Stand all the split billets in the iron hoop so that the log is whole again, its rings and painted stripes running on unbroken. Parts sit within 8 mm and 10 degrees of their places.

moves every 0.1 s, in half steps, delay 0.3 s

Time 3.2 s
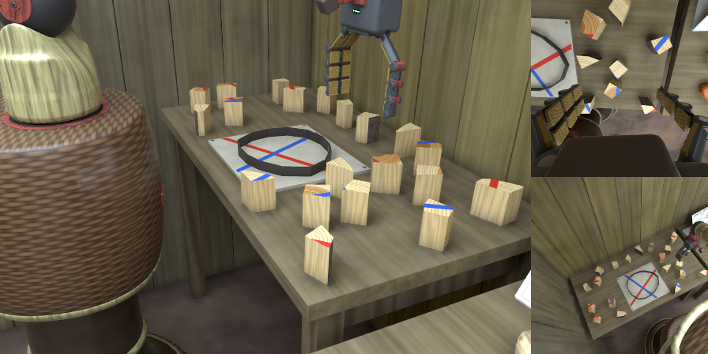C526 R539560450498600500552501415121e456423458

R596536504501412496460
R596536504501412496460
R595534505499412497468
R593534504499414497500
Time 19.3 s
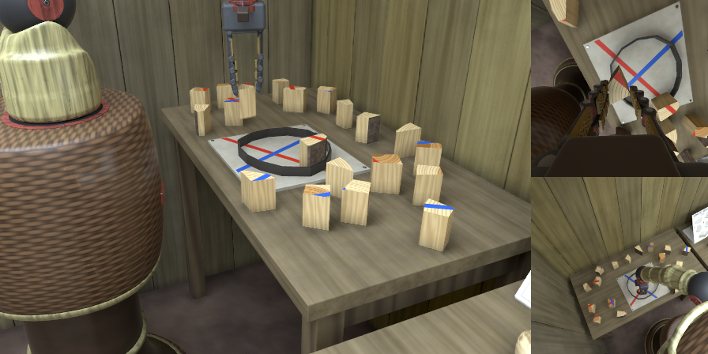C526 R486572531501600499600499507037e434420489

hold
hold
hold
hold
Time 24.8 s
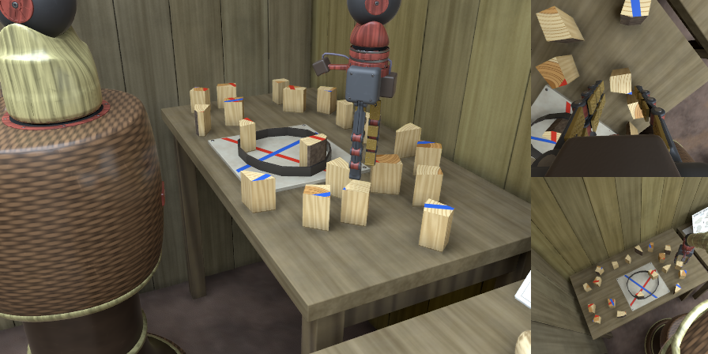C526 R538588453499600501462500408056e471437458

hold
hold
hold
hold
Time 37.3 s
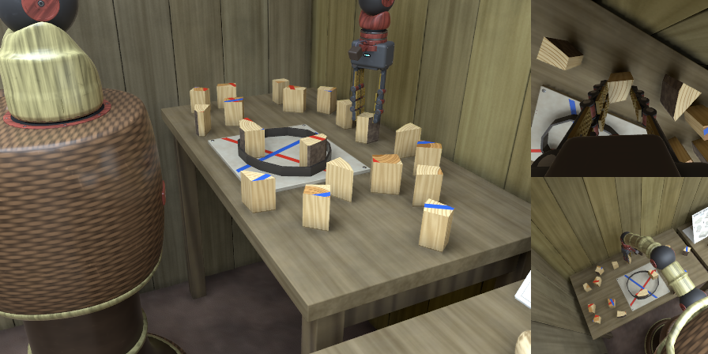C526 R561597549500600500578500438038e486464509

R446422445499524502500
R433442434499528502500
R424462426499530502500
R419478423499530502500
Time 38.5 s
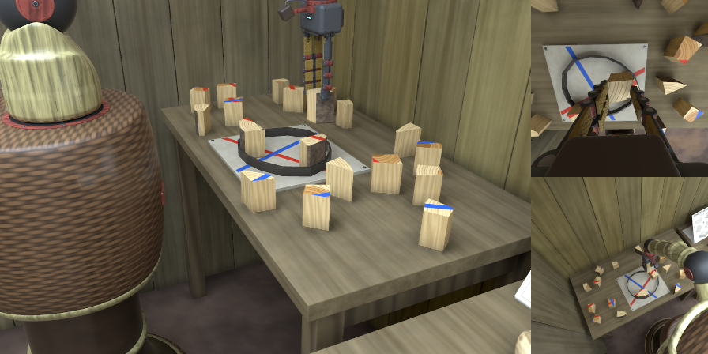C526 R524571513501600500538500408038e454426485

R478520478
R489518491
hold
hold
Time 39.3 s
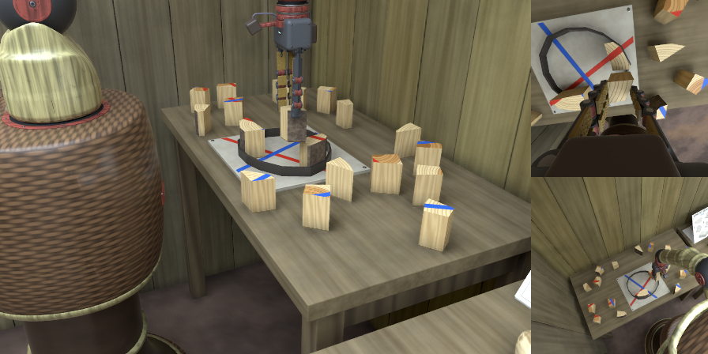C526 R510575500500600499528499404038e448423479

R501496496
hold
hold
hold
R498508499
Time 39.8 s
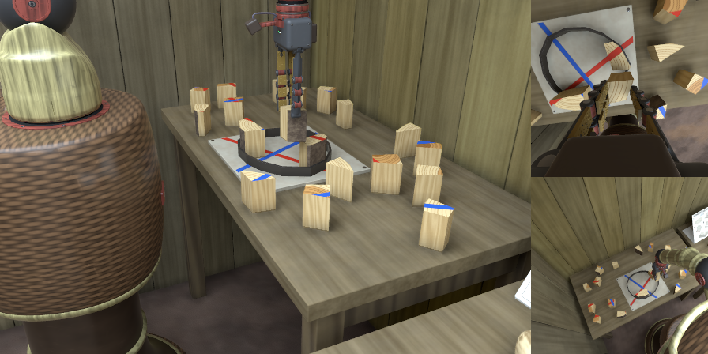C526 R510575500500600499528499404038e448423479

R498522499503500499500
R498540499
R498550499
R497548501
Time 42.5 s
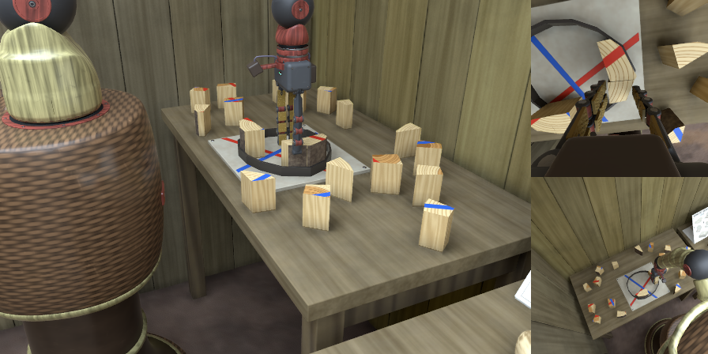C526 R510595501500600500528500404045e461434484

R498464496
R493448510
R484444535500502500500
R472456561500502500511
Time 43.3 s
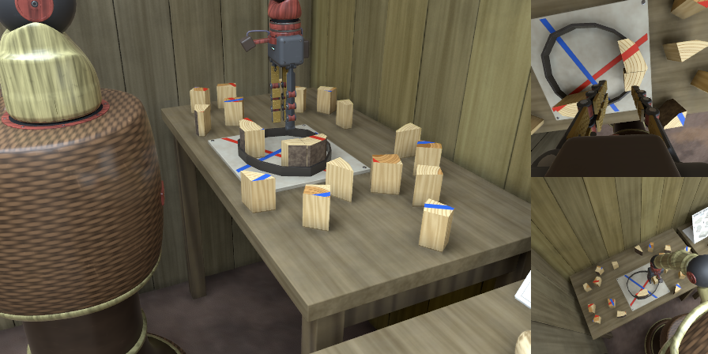C526 R506584510501600500527500404044e452428485

R458498592502504501500
R458498592502506501500
R457500594502506501500
R456500596502506501500
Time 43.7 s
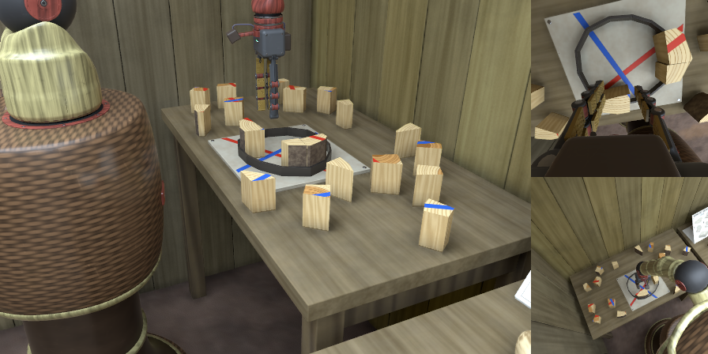C526 R498585530501600499524499403055e449429495

R457500594502506501500
R459500595
R457500594504504501500
R458498592503506499500
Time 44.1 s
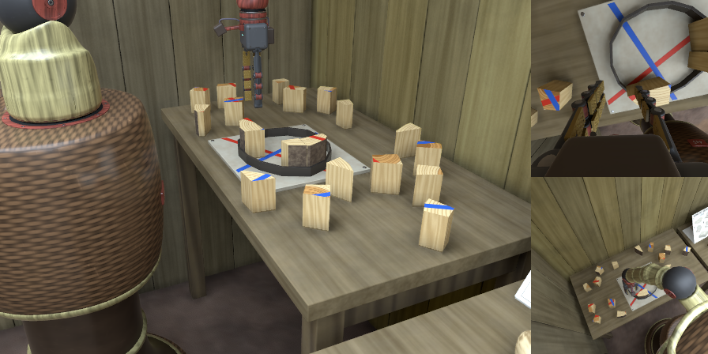C526 R489585551500600498520498402055e445431506

R459498591502506501500
R463500581
R467504567
R477508549
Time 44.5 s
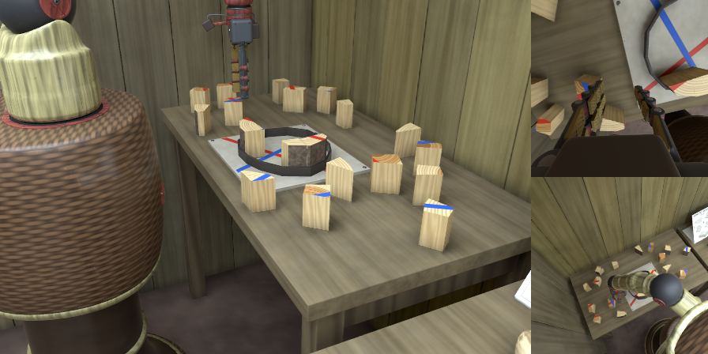C526 R481585572501600499516499401055e441435516

R486514529
R492514512
R496508502
hold
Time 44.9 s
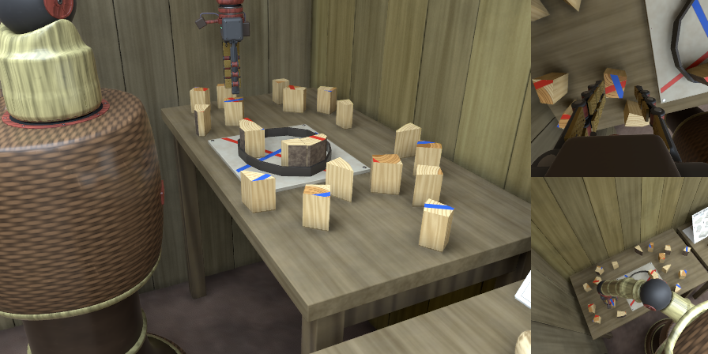C526 R475587585500600499515499401055e439439525

hold
hold
hold
R499516497
R499534497
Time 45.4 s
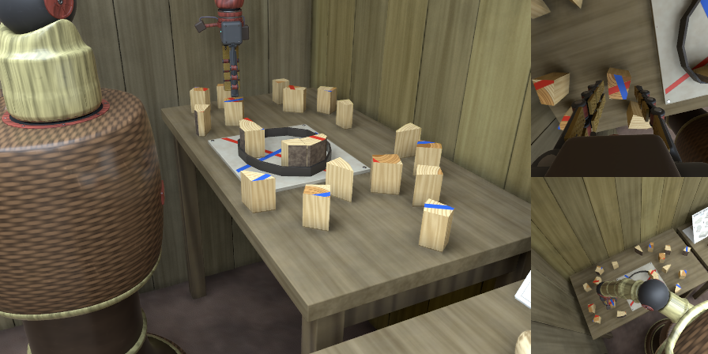C526 R475589586500600499515499401055e439441527

R499538497
R500526500
R497512498
hold
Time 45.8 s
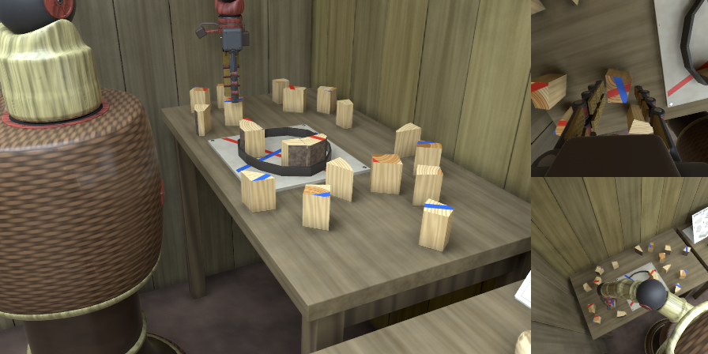C526 R475595586500600499515499401055e440443529

hold
R499496497500500500485
hold
hold
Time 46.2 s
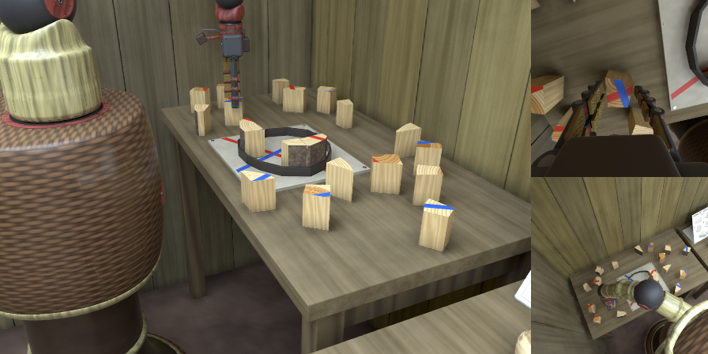C526 R475597586500600499515499401055e441445530

hold
hold
hold
hold
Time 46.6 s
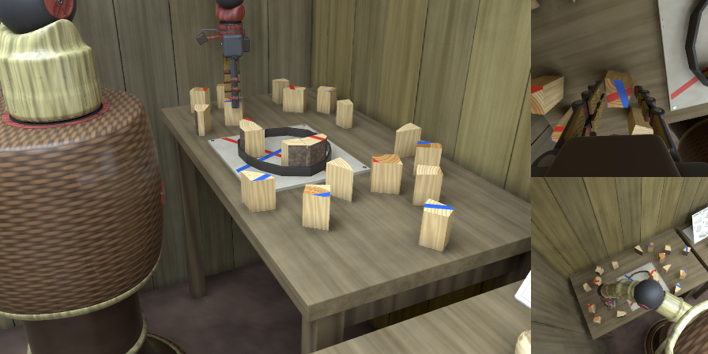C526 R475597586500600499515499401054e441445530

hold
R499494497
R498476496
R500450493
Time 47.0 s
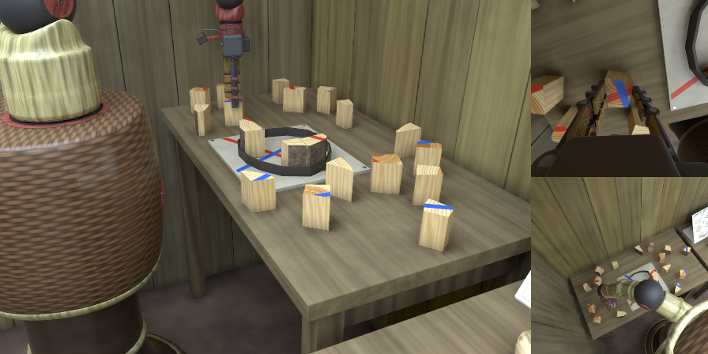C526 R475597586500600499515499401045e441445530

R506424484501498498500
R512412472500494500500
R522412452500488500500
R530424433500484500500
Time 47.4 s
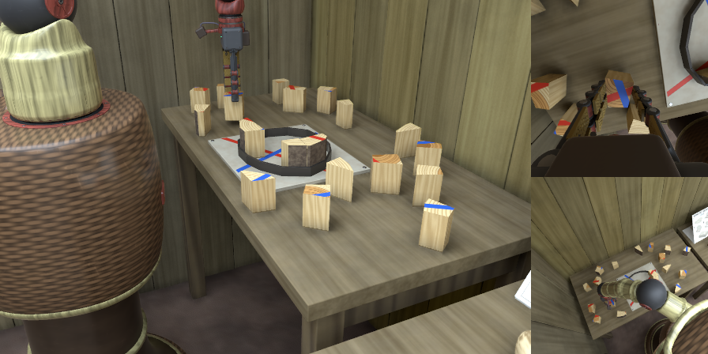C526 R475591586500600499516499401045e440442528

R534444419499482502500
R540462411497480501500
R543478406498480499500
R544488404498480499500
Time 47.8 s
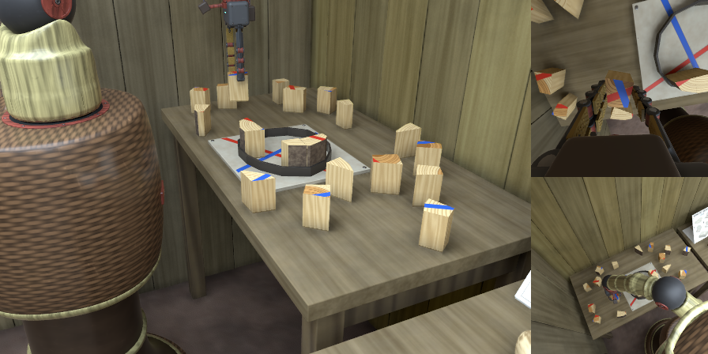C526 R480575574500600501525501403045e437431515

R543494403498480499500
R544496402498480499500
R543496403498482499500
R541498409498484499500
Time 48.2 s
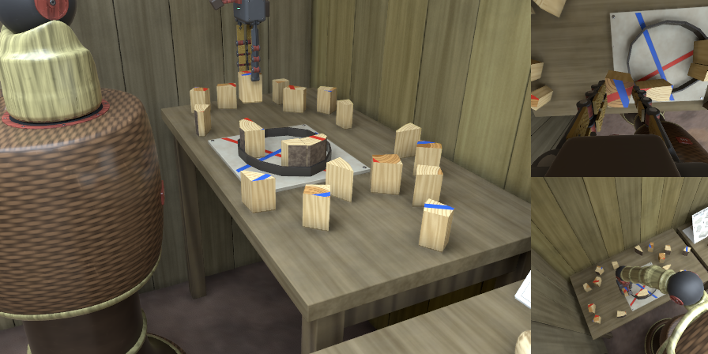C526 R489571555500600500539501408045e438425503

R535502422498488499500
R526508438
R517516461
R507520478
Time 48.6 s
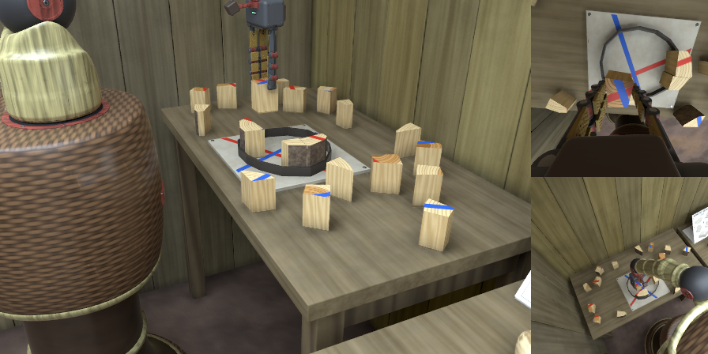C526 R498571535500600501550501414045e441423494

R504514491
hold
hold
hold
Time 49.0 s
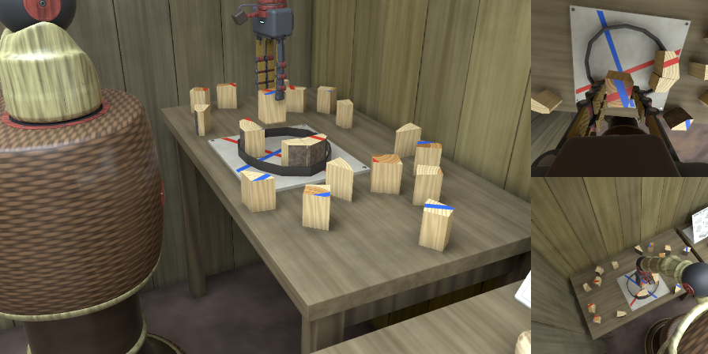C526 R501575528500600500552500414045e444424491

R497496498
R497498498
R498508499
R498522499
R498538499
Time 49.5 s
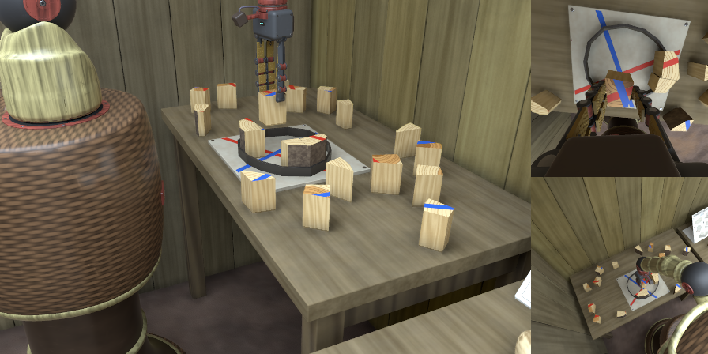C526 R501575528500600500552500414045e445425491

R498548499
R497546498
R498536499
R497530498
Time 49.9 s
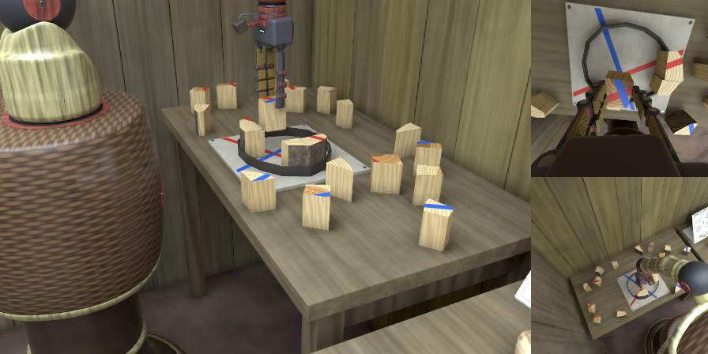C526 R501580528500600500552500414045e447427493

R497526498
R498522496
R496518495
R495512497500498500500
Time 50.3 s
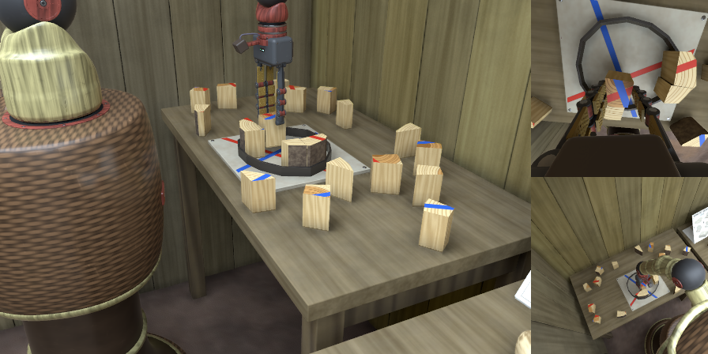C526 R501590528500600500552500414045e452432497

R497506498
hold
hold
R499496497
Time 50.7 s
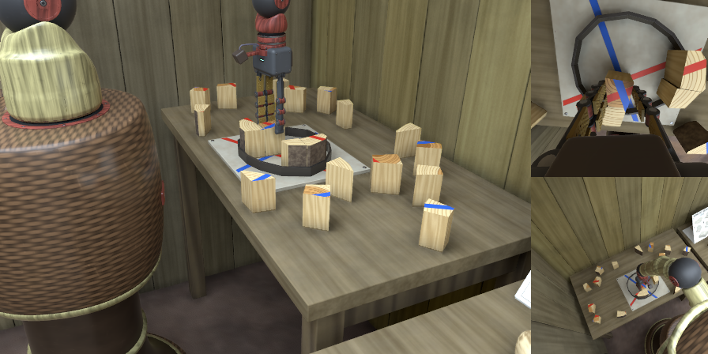C526 R500595528500600500552500415045e455435498

hold
R498496499
hold
R498496499500500500510
R499496497500500500505
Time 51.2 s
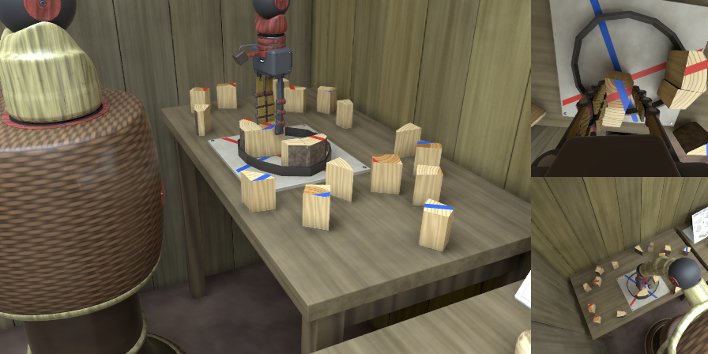C526 R500595528500600500552500415045e455435498

hold
hold
hold
R497498498
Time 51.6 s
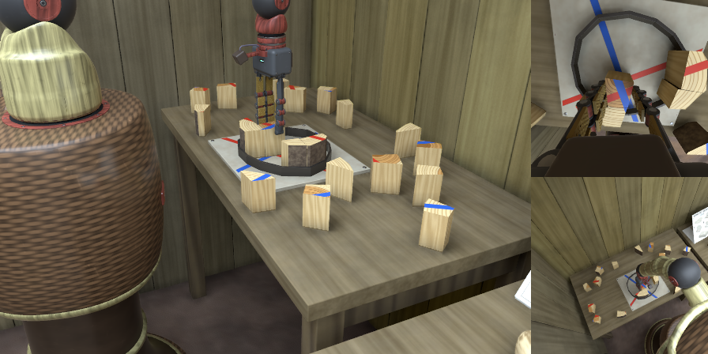C526 R500595528500600499552500415045e455435499

R497490498
R498468499
R503448509
R507444536500498500500
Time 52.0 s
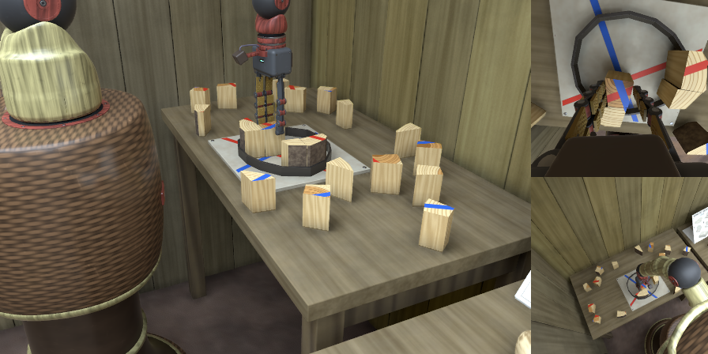C526 R500595528500600499552500415050e455435499

R512456568500494500519
R517478593500486500500
R522494604500480500500
R523500606500478500500
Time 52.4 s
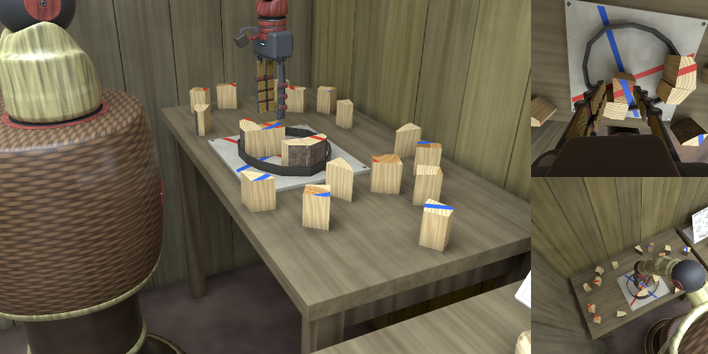C526 R501585533500600500553500415050e451431497

R521498605503476499500
R521498603503476499500
R522496604503476499500
R523498606503476499500
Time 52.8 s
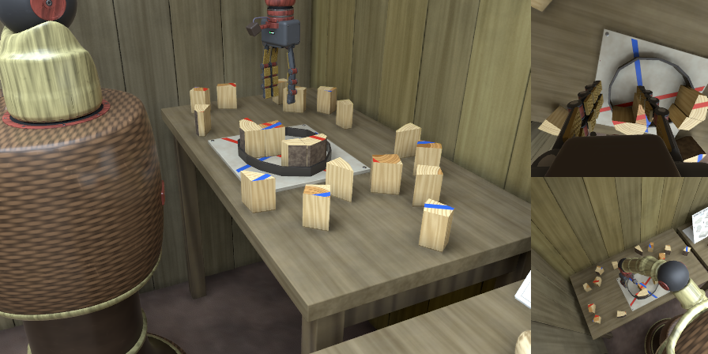C526 R507585556500600498565499424068e453436508

R523498606503476499500
R521498605503476499500
R521496603503476499500
R521496603503478499500
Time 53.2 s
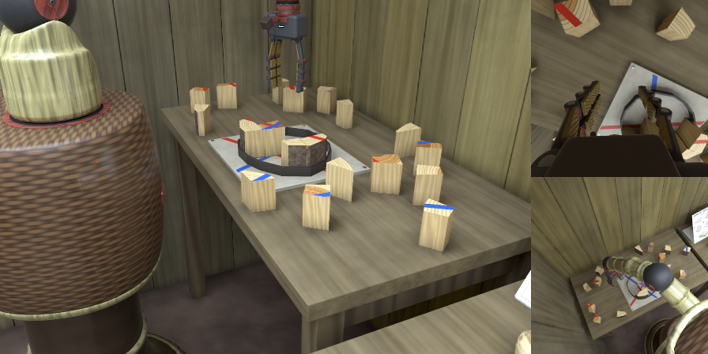C526 R512585579500600499578499437069e457445520

R519498594503482499500
R516502580501488498500
R513506564
R507514540
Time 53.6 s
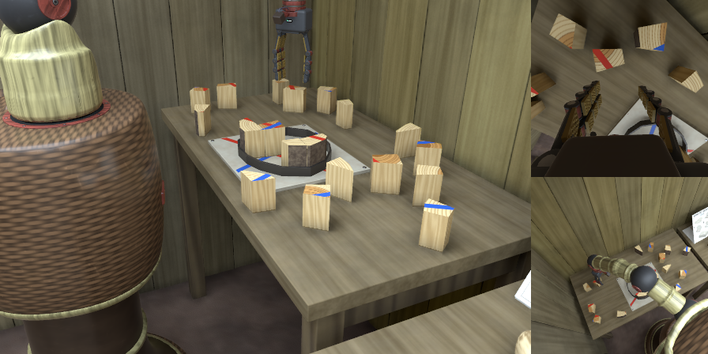C526 R518585602500600499587500451069e460456533

R503516517503500499500
R501508503
hold
hold
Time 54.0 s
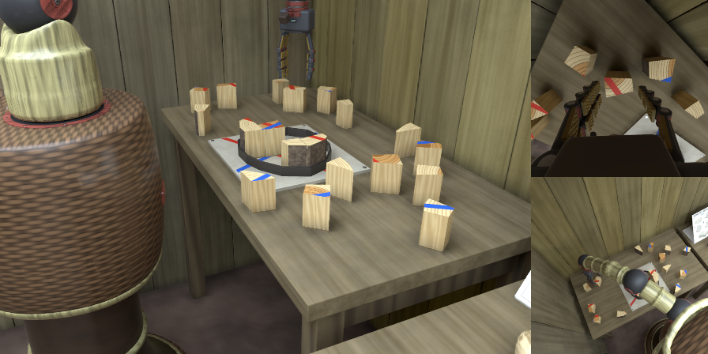C526 R521588614500600499589499454069e462468541

hold
R500508500
R500522500
R498530499
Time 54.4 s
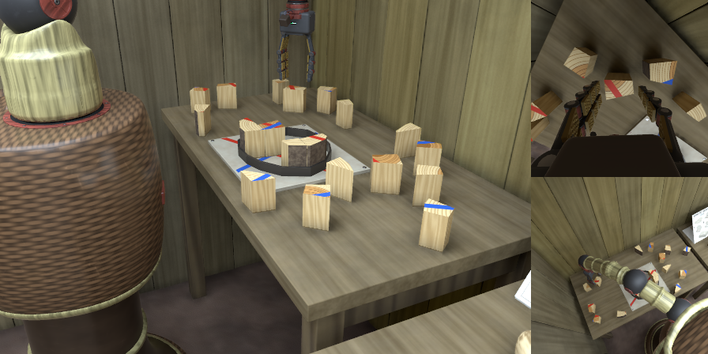C526 R521589614500600500589500454069e463469541

R498528499
R497522498
R497514498
hold
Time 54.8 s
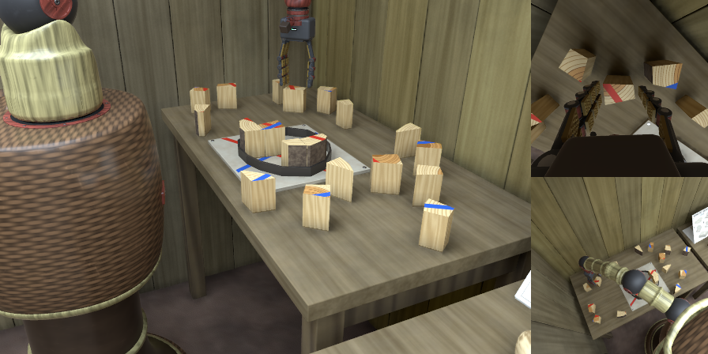C526 R521594615500600499589500454069e463472542

hold
R499496497501500498486
hold
hold
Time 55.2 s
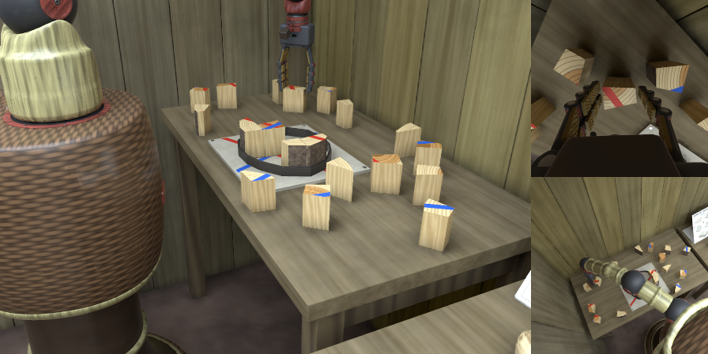C526 R521598615500600500589500454069e464474543

hold
hold
hold
hold
